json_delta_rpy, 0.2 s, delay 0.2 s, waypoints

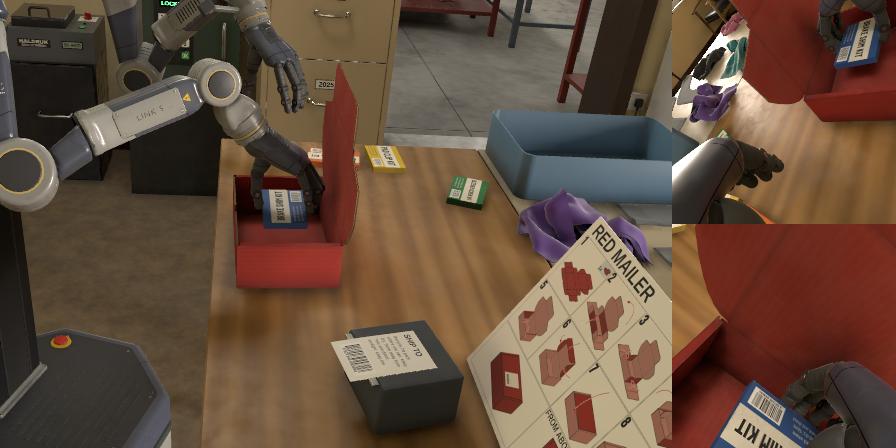R 529 -57 85, 0 0 -100, 93 36 0, 65, tips 15 10 125, 21 89 126, 4 90 125, -13 89 122, -28 87 109. L 411 223 152, 0 0 -100, -90 43 0, 96, tips 15 12 123, 21 -105 124, 4 -106 126, -13 -107 122, -28 -105 102. Base. Camera 826 -1138 675, -16 86 -49, 97 23 9

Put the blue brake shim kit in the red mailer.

{"right": {"position": {"x": 6.1, "y": 2.8, "z": -54.9}, "rotation": {"roll": 0.3, "pitch": 0.1, "yaw": 0.2}, "grip": 0.53, "thumb": {"thumb_x": 0.0, "thumb_y": 21.6, "thumb_z": -2.8}, "index": {"index_x": -0.1, "index_y": -12.0, "index_z": 0.0}, "middle": {"middle_x": 0.1, "middle_y": -5.9, "middle_z": -0.7}, "ring": {"ring_x": 0.0, "ring_y": -3.8, "ring_z": 0.0}}, "left": {"position": {"x": 0.2, "y": -0.1, "z": -0.1}, "rotation": {"roll": 0.0, "pitch": 0.0, "yaw": -0.5}, "thumb": {"thumb_x": 0.0, "thumb_y": 0.1, "thumb_z": 0.3}, "index": {"index_x": 0.0, "index_y": -0.4, "index_z": 0.1}, "middle": {"middle_x": 0.0, "middle_y": -0.2, "middle_z": 0.0}, "ring": {"ring_x": 0.1, "ring_y": 0.5, "ring_z": -0.3}, "little": {"little_x": -0.1, "little_y": 1.1, "little_z": 1.2}}, "base": {"forward": 0.0, "left": 0.4, "turn_left": 0.0}}
